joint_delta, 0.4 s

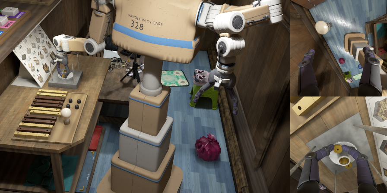R joints 1 6 97 78 11 -83 -7, -15 -599 66, 1 0 -100, -19 -98 0, 18, tips 0 -19 145, 0 15 146. L joints 129 45 -125 92 -84 26 -140, 400 393 467, 0 0 -100, 0 -100 0, 126, tips 0 75 146, 0 -74 147. Torso joints 734. Base. Camera 1339 476 1113, -77 -29 -57, -40 91 7

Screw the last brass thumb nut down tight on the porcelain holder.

R482493505505382497367503t500499499i500501499 L499499500498500501499500 B500500500
